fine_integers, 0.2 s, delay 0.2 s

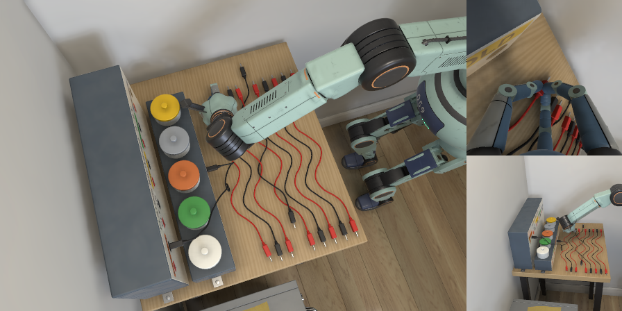R 617 -142 16, -1 -76 -64, -87 -31 38, 4, tips 0 -11 145, 5 3 141, -10 9 145. Camera 668 385 1026, -6 -33 -94, -97 22 -2
61724,-14183,1606,20073,-11843,5370,428,0,-1124,14478,480,253,14148,-1042,898,14540

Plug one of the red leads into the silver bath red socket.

61622,-14251,1913,20077,-11850,5325,0,0,-200,14031,-95,-35,13863,257,-305,13647
